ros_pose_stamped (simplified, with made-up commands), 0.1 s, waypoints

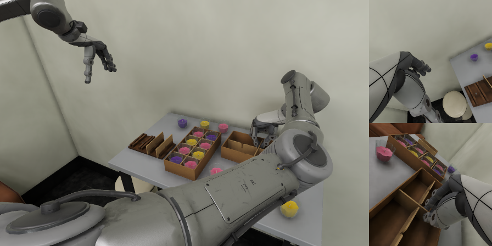R 731 -409 843, 1 8 -100, 11 99 8, 0, tips 17 42 134, 25 57 135, 7 55 135, -11 47 60. L 631 133 1115, 0 0 -100, -100 0 0, 104, tips 9 10 133, 25 -112 135, 6 -113 135, -11 -113 131. Base. Camera 45 -390 1339, 80 31 -52, 33 -94 -6
right_pose: {position: {x: 0.7312, y: -0.4091, z: 0.8430}, orientation: {x: 0.058, y: 0.998, z: 0.040, w: 0.001}}
right_gripper: {position: 0.0000}
right_thumb: {thumb_x: 0.0171, thumb_y: 0.0420, thumb_z: 0.1341}
right_index: {index_x: 0.0251, index_y: 0.0570, index_z: 0.1351}
right_middle: {middle_x: 0.0071, middle_y: 0.0551, middle_z: 0.1350}
right_ring: {ring_x: -0.0109, ring_y: 0.0471, ring_z: 0.0600}
left_pose: {position: {x: 0.6308, y: 0.1335, z: 1.1146}, orientation: {x: 0.707, y: -0.707, z: -0.001, w: 0.000}}
left_gripper: {position: 0.1037}
left_thumb: {thumb_x: 0.0088, thumb_y: 0.0099, thumb_z: 0.1331}
left_index: {index_x: 0.0249, index_y: -0.1125, index_z: 0.1348}
left_middle: {middle_x: 0.0065, middle_y: -0.1126, middle_z: 0.1353}
left_ring: {ring_x: -0.0114, ring_y: -0.1132, ring_z: 0.1313}
base: {forward: 0.0000, left: 0.0000, turn_left: 0.000}

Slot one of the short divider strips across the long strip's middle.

right_pose: {position: {x: 0.7301, y: -0.4094, z: 0.8415}, orientation: {x: 0.058, y: 0.998, z: 0.040, w: 0.001}}
right_gripper: {position: 0.0006}
right_thumb: {thumb_x: 0.0161, thumb_y: 0.0470, thumb_z: 0.1331}
right_index: {index_x: 0.0251, index_y: 0.0550, index_z: 0.1351}
right_middle: {middle_x: 0.0071, middle_y: 0.0531, middle_z: 0.1340}
right_ring: {ring_x: -0.0109, ring_y: 0.0472, ring_z: 0.0600}
left_pose: {position: {x: 0.6309, y: 0.1344, z: 1.1145}, orientation: {x: 0.707, y: -0.707, z: -0.001, w: 0.000}}
